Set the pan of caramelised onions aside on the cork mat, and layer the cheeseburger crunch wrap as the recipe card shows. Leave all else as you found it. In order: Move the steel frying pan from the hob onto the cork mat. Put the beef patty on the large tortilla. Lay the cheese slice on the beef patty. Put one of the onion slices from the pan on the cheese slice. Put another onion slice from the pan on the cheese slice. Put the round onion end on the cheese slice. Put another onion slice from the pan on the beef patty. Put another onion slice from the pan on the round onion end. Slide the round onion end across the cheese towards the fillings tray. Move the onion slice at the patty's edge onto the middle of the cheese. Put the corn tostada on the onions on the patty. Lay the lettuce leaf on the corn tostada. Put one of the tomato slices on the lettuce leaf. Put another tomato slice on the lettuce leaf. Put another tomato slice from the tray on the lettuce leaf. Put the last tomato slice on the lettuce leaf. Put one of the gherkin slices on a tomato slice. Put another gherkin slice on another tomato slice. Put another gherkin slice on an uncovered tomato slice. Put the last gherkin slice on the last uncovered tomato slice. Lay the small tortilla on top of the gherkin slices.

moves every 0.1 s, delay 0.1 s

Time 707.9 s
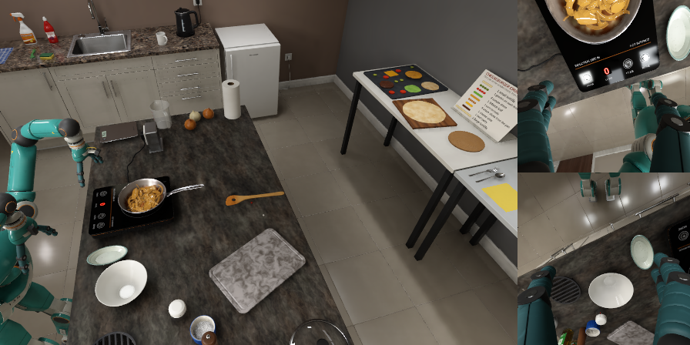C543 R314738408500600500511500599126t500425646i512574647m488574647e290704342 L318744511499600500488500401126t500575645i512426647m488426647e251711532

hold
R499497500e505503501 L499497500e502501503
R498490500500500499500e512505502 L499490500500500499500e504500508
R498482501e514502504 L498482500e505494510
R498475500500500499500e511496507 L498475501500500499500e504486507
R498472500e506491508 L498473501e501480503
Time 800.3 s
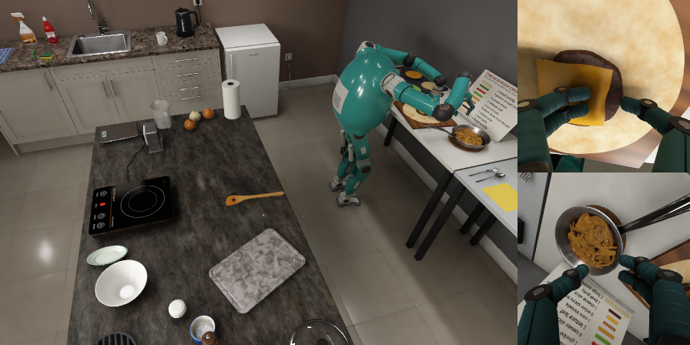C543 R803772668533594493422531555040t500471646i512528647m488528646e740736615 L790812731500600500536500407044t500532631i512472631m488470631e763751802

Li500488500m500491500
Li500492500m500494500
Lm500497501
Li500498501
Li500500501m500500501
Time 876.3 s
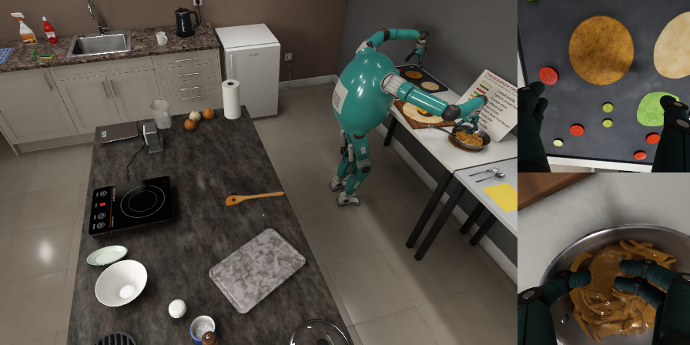C543 R825813674500600501598500481029t500477628i512526631m488520631e762749634 L805792868499600500536501407126t500584640i512418641m488417642e731734870

Rt500499501i500498499
Rm500497499
hold
Ri500499500
Rm500498499
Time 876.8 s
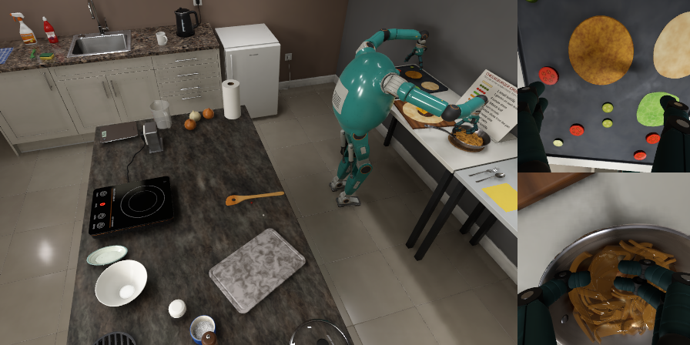C543 R825813674500600501598500481028t500477627i512524630m488519631e762749634 L805792868500600500536501407126t500584640i512418641m488417642e731734870

Rt500500502
Ri500499500
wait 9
R500502499
R500501499
R500500499
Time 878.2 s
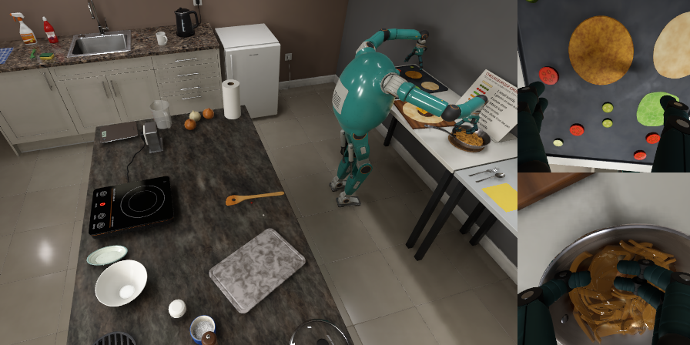C543 R825813674500600500598500481027t500477627i512523630m488519631e762749634 L805792868499600500536501407126t500584640i512418641m488417642e731734870

R500500499
R500499499
R500499500
R500498500
R500498500
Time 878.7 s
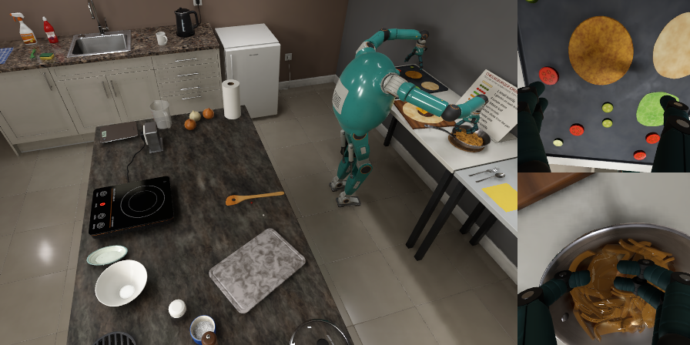C543 R825812674500600500598500481028t500476629i512523630m488519631e762749634 L805792868500600500536501407126t500584640i512418641m488417642e731734870

R500498500t500501500m500498500
R500498500
R500496500
R500494500t500502500
R500491500
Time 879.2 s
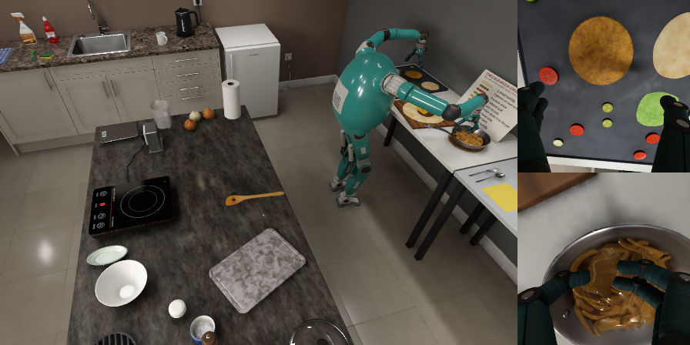C543 R825810674500600500598500481028t500476629i512523630m488519631e762748633 L805792868500600500536501407126t500584640i512418641m488417642e731734870

R500487499
R500481497
R501477495
R501474493
R502475492
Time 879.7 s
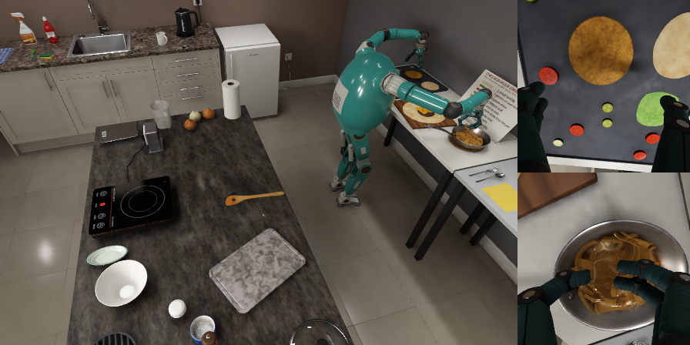C543 R826799672500600500598500481028t500477629i512523630m488519631e762743632 L805792868500600500536501407126t500584640i512418641m488417642e731734870

R501484495
hold
hold
R501500500
hold
R499500502499501500500
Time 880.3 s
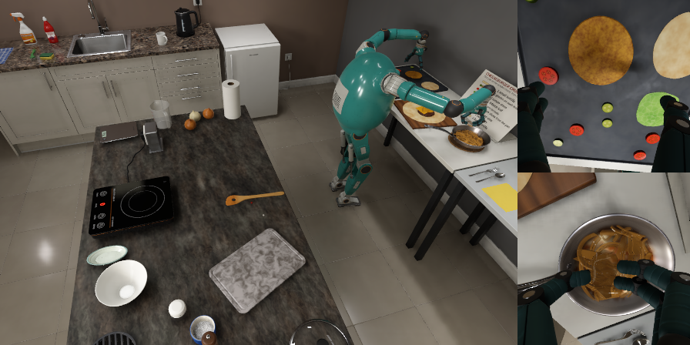C543 R826795670500600500598500481028t500477629i512523630m488519631e762741632 L805792868499600500536501407126t500584640i512418641m488417642e731734870

R492500511499502500500
R484499523500503500500
R477498534500505501500
R472497541500507501500
R469498544500507500500e506501507
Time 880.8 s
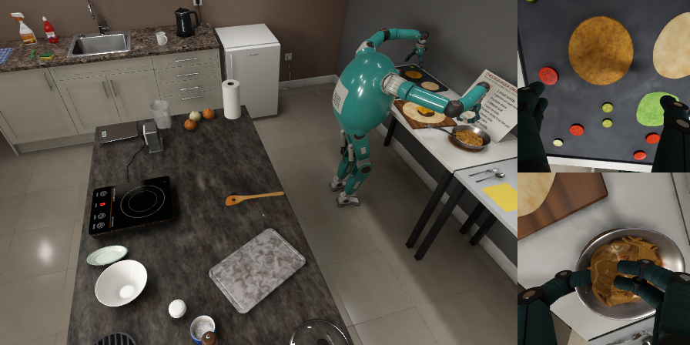C543 R820794679500600500597500476028t500477629i512523630m488519631e762742633 L805792868500600500536501407126t500584640i512418641m488417642e731734870

R469499545500507500500e509501510
R469501545501507501500
R470502545501507501500
R470502545500507500500
R469504545500507501500
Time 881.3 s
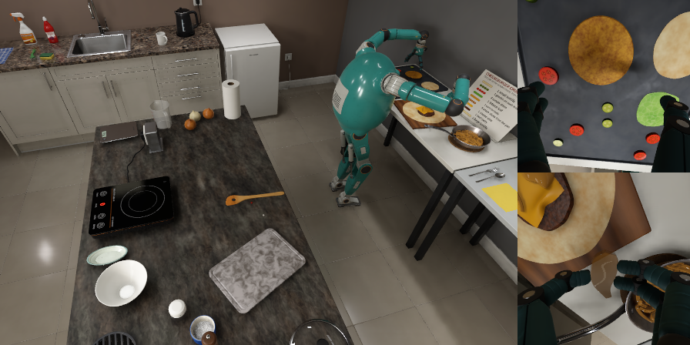C543 R803794705500600500593500464028t500477629i512523630m488519631e768744639 L805792868499600500536501407126t500584640i512418641m488417642e731734870

R470505544500507501500
R472505542500506500500
R477505534500505500500
R483504525501504501500
R491502513
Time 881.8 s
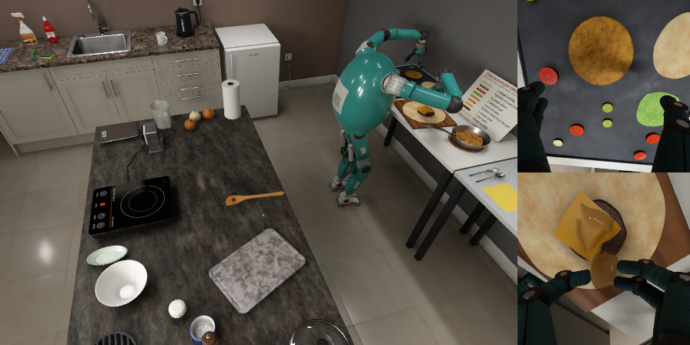C543 R788796728500600500588499453028t500477629i512523630m488519631e776749655 L805792868499600500536501407126t500584640i512418641m488417642e731734870

hold
R500500499500500500500
hold
R500502501
R501510506
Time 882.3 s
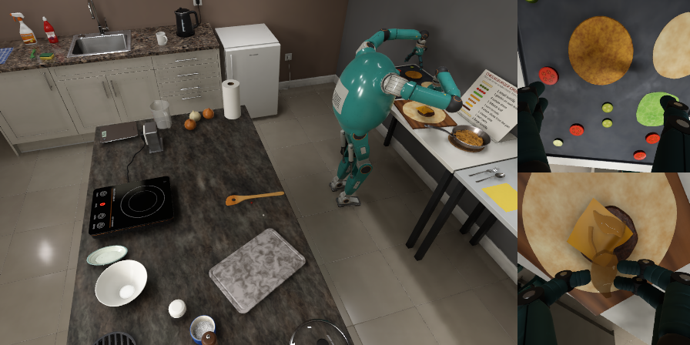C543 R785797731500600500587500451028t500477629i512523630m488519631e777750658 L805792868500600500536501407126t500584640i512418641m488417642e731734870

R502518510
R502520509
R502519506
R501518503
R500516501
